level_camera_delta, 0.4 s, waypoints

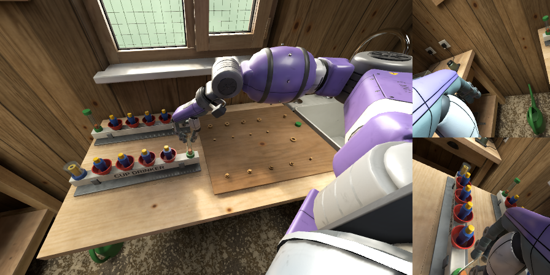R -59 329 338, 0 100 0, -98 1 21, 11, tips 15 32 125, 24 55 125, 6 60 124, -10 43 56. L -476 132 -107, 0 100 0, 69 0 -72, 96, tips 15 12 123, 21 -106 124, 4 -106 125, -13 -107 122. Base. Head -44 44. Camera 472, 0 70 72, 100 0 0

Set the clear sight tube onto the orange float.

R502494499500500500489t501515496i499497499m500491497r500500500 L500500500 B500500500 E500500
